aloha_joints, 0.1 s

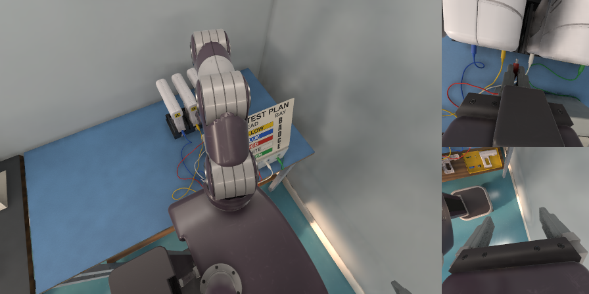R joints 14 -16 5 145 37 37 51, 305 -166 451, 32 29 -90, 95 -11 30, 94. L joints 73 44 42 89 25 -15 -8, 159 582 116, -1 34 -94, 100 0 -1, 10. Torso joints 856. Base. Head 63 63. Camera -28 58 932, 20 40 -89, 89 -45 0
[1.271, 0.763, 0.726, 1.556, 0.433, -0.255, -0.141, 0.11, 0.251, -0.287, 0.080, 2.538, 0.641, 0.654, 0.896, 1.00, 0.856, 0.000, 0.000, 0.000, 1.100, 1.099]

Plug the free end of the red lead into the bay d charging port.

[1.278, 0.755, 0.735, 1.554, 0.413, -0.255, -0.127, 0.00, 0.257, -0.298, 0.078, 2.546, 0.641, 0.658, 0.891, 1.00, 0.856, 0.036, 0.000, 0.000, 1.100, 1.099]
